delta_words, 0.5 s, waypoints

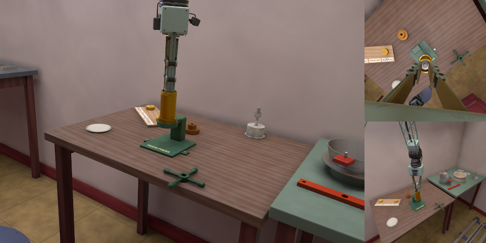R -28 209 1034, 0 100 0, 14 0 -99, 23. Camera 1198, 2 31 95, 100 -7 0

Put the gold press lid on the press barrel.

R right 23 up 15 away 40 ccw 16 open 38
